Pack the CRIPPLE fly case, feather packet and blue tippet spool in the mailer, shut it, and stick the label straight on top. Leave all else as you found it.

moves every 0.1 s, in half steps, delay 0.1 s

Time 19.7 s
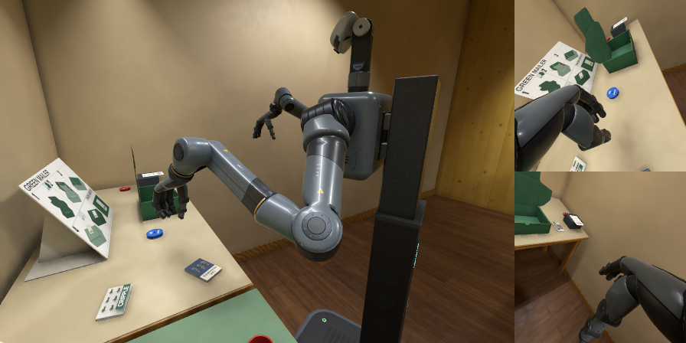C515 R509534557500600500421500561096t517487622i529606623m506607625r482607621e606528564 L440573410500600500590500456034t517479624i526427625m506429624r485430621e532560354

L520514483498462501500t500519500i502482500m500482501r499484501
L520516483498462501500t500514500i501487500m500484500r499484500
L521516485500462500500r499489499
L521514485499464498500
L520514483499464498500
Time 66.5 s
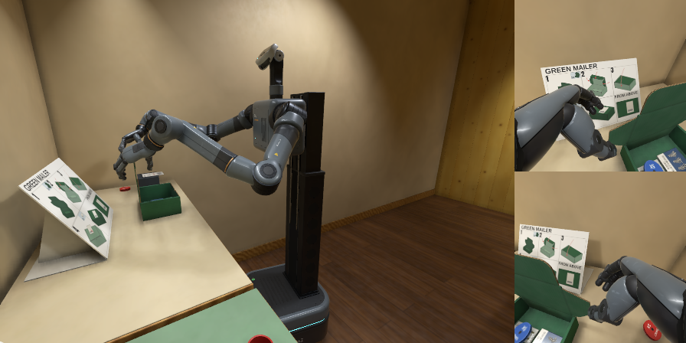C515 R343550539527582450412500452039t517519624i526575625m506575624r485576621e433534606 L392549453472582550587500550068t517496624i527412625m506411625r484411621e507553430

L500500500
hold
R501502498t500503500i500497500m500497500r500497500 L499502502t500498500i500503500m500503500r500503500
R509510487t500506500i500495500m500495500r500495500 L493512512t500492500i499509500m500508500r501508500
R516522476r500495500 L488522522t500489500i499512500m500512500r501512500e494504506
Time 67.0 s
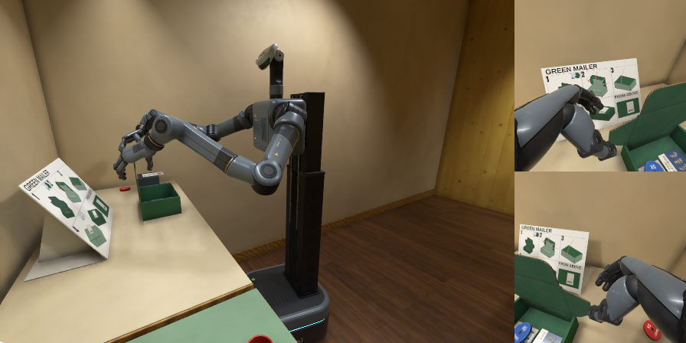C515 R344550539527582450412500452036t517520624i526573625m506574624r485574621e433535606 L391550453471582550587500550066t517495624i527413625m506413625r484413621e507553431

R518528471t500501500i500498500m500498500r500495500 L484526530t500489500i499512500m500512500r501512500
R518528469t500507498i500496499m500498499 L484526530t500490500i499512500m500512500r501512500
R518528469t500501500i500498500m500498500 L484528530t500490500i500505500m500505500r500505500
R518528469t500505499i500497500 L484528530t500491500i500505500m500505500r500505500
R518526469t501512497i500494498m500497499 L484526530t500499500m500502500r500503500
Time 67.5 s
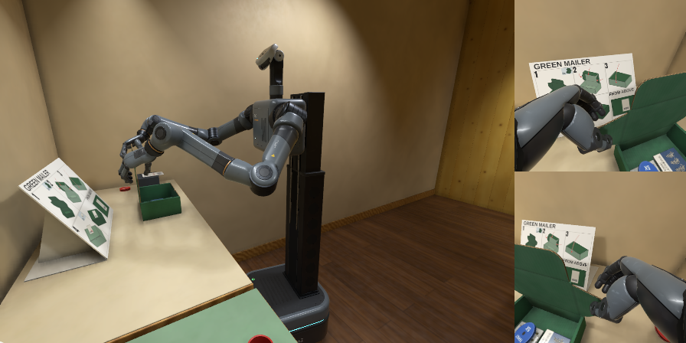C515 R348557531527582450412500452025t517527623i525568624m506569624r486568621e435540605 L387557461472582550587500550033t517479624i526429625m506428625r485428621e504556434

R515524474t500501500i500499500m500499500 L485522526500498500500t501496499i499506499m500505499
R510514484t500495502i500502501 L491514517t500499500i500501500m500501500
Rt499492502 Lt500495499i500501500m500501500
Lt500499500i500498500
Li500499500
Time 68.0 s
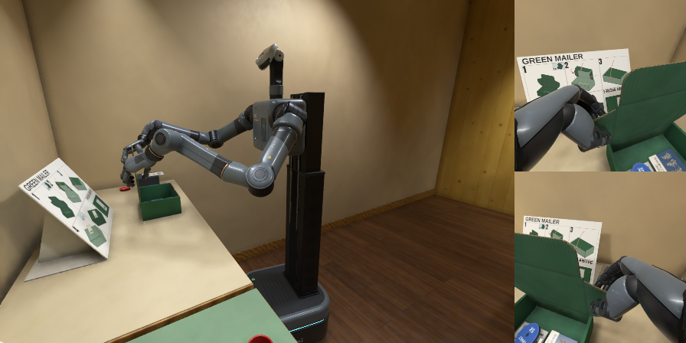C515 R351561526527582450412500452024t517527624i525567625m506568624r486568621e436542604 L385561465471582550586500550025t517474623i525433625m506432624r485431621e503557437

hold
Le504488484
Le506476471
Rt500502500i500498500r500498500 Lm500501500r500502500e505472469
R502498501500504500500t500506500i499494500m500496500r500495500 L502500499500496500500t500496500i500504500m500505500r500505500
